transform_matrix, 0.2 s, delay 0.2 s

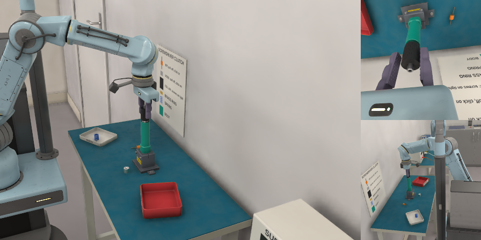R 285 463 203, -1 0 -100, -100 -8 1, 37. Base. Camera 1323 72 669, -81 42 -41, 44 90 3
matrix: 0.077 -0.997 -0.010 0.285 -0.997 -0.077 -0.004 0.463 0.003 0.010 -1.000 0.203; gripper: 0.037
base: 0.000 0.000 0.000

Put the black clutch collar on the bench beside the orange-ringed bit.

matrix: -0.708 -0.706 -0.012 0.289 -0.706 0.708 -0.009 0.477 0.015 0.002 -1.000 0.203
